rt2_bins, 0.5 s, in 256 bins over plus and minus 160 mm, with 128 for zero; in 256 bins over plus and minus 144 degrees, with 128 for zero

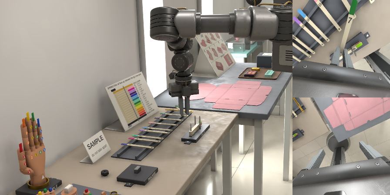R 356 -151 296, 0 0 -100, 0 -100 0, 110. L 452 273 91, 0 0 -100, -63 -77 0, 11. Camera -532 1737 665, 60 -75 -28, -79 -61 -6

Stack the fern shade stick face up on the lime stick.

0 128 128 128 128 128 128 0 89 155 128 128 128 100 254
